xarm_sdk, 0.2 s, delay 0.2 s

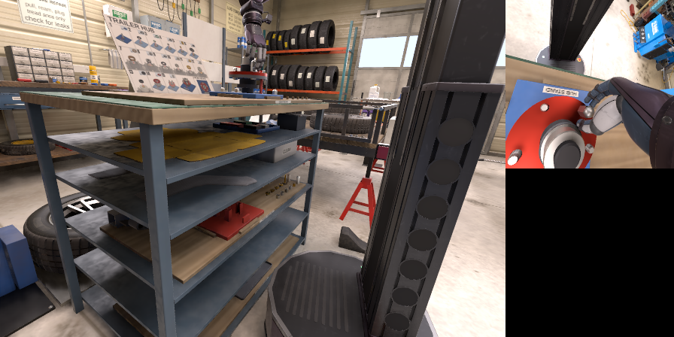R 402 -123 980, 27 -27 -93, -65 66 -38, 31, tips 13 17 104, 20 62 105, 5 61 105, -8 34 55, -18 33 50. Base. Camera 131 707 891, 28 -91 -30, -95 -31 5
arm.set_servo_cartesian([402.1, -122.6, 980.3, -157.8, 0.3, -135.5])
arm.set_gripper_position(330)
arm.move_thumb(12.7, 17.5, 104.2)
arm.move_index(19.8, 61.5, 105.1)
arm.move_middle(5.1, 61.2, 105.3)
arm.move_ring(-7.9, 33.9, 55.4)
arm.move_little(-18.2, 33.3, 50.4)
base.move(0.0, 0.0, 0.0)

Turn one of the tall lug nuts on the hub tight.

arm.set_servo_cartesian([401.2, -124.0, 980.6, -157.8, -0.1, -81.1])
arm.set_gripper_position(196)
arm.move_thumb(12.8, 24.1, 104.2)
arm.move_index(19.9, 54.7, 105.1)
arm.move_middle(5.1, 53.6, 105.3)
arm.move_ring(-7.9, 33.9, 54.7)
arm.move_little(-18.2, 33.3, 50.5)
base.move(0.0, 0.1, 0.0)
